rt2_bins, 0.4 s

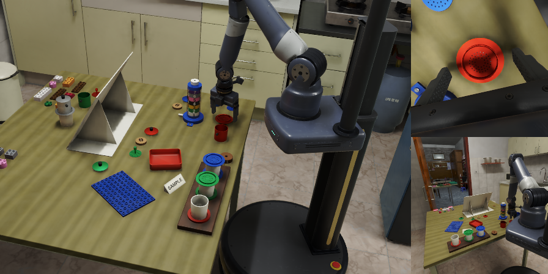R 283 -235 810, -10 -10 -99, -72 69 0, 97. Base. Camera 669 1357 1813, -16 -81 -57, -99 15 5

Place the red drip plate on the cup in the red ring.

0 128 128 117 128 127 123 29 128 128 128
